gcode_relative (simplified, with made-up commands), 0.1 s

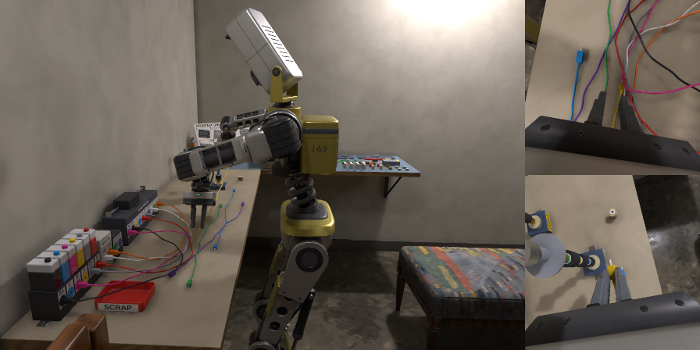R 307 -648 168, 0 -42 -91, -100 1 0, 11. L 346 -58 53, 1 42 -91, 100 -5 -1, 24. Base. Camera 44 1190 579, 5 -96 -26, -100 -6 1

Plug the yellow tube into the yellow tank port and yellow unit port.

T1 G91 G1 X-5.0 Y-6.5 Z3.0 A0.0 B0.0 C0.0 S0.0
T2 G91 G1 X1.9 Y-7.8 Z-0.1 A0.0 B0.0 C-2.8 S23.6
